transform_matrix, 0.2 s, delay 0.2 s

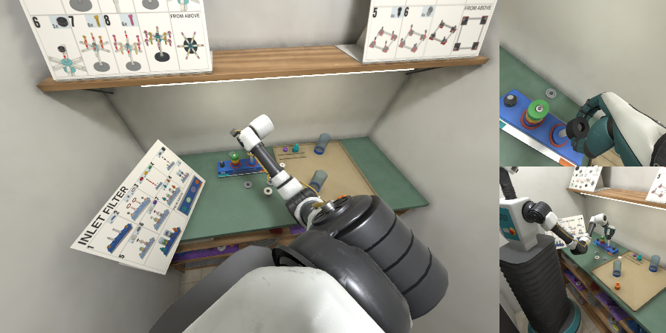R 515 -428 153, 0 0 -100, 88 -47 0, 33, tips 15 19 124, 24 67 126, 6 67 125, -10 41 57, -22 41 52. Base. Head -38 50. Camera 53 -52 720, 50 -39 -77, -62 -79 0
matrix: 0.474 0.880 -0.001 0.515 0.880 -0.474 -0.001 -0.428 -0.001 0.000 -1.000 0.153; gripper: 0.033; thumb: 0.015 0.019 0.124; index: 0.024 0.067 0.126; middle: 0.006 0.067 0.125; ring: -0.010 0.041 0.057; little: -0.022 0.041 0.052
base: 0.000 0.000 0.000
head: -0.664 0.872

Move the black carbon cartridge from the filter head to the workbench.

matrix: 0.473 0.881 -0.001 0.505 0.881 -0.473 0.000 -0.424 -0.001 -0.001 -1.000 0.188; gripper: 0.018; thumb: 0.015 0.031 0.122; index: 0.023 0.060 0.124; middle: 0.006 0.063 0.124; ring: -0.010 0.043 0.056; little: -0.022 0.041 0.051
